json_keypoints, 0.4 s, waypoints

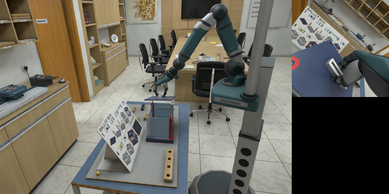R 451 241 283, -3 6 -100, 91 41 0, 21, tips 16 28 124, 21 65 125, 3 63 126. Base. Camera -136 1274 807, 52 -75 -41, -83 -55 -4
{"arm": {"points": [454.8, 233.6, 402.4, 432.4, 232.8, 282.7, 470.1, 249.6, 282.7], "thumb": [15.8, 27.9, 124.0], "index": [20.7, 65.4, 124.6], "middle": [3.3, 63.0, 125.9]}, "base": [0.0, 0.0, 0.000]}

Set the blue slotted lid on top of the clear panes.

{"arm": {"points": [446.8, 252.0, 402.0, 429.1, 258.0, 282.7, 453.8, 268.9, 282.7], "thumb": [13.8, 39.0, 121.0], "index": [20.7, 62.9, 124.3], "middle": [4.4, 54.3, 122.7]}, "base": [1.2, 0.0, 0.000]}
